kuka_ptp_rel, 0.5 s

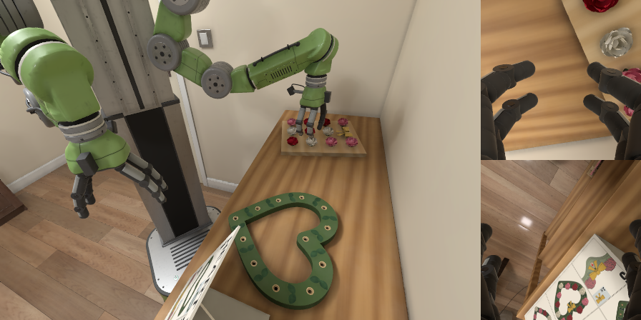R joints -16 -45 94 69 106 164 50, 387 -106 208, 0 0 -100, 31 95 0, 126, tips 18 -74 147, 18 74 147, -18 74 147, -18 -74 147. L joints 52 -32 77 66 58 -144 -61, 301 475 138, 1 -1 -100, -39 92 -1, 49, tips 18 32 147, 18 -33 146, -18 -32 146, -18 33 146. Torso joints 744. Base. Camera 789 -28 512, -73 34 -58, 48 87 -8

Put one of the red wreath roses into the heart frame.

R: PTP_REL {A1 -0.01, A2 0.08, A3 -0.03, A4 -0.06, A5 0.00, A6 -0.01, A7 0.01}
L: PTP_REL {A1 14.29, A2 -6.13, A3 -5.93, A4 10.60, A5 -2.34, A6 3.02, A7 -16.61}
